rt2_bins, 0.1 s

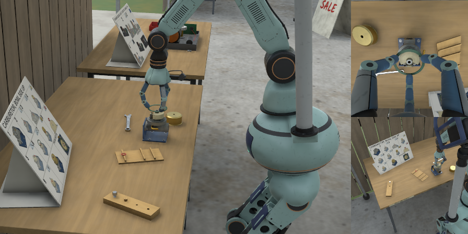R 415 3 134, -1 -1 -100, 50 87 -1, 56, tips 0 -35 147, 32 18 147, -31 18 147. Base. Camera 198 1832 852, 7 -92 -38, -99 -10 4

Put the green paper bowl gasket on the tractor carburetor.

0 128 128 124 128 128 128 183 128 128 128 128 128 128 128 128 128 128 128 128
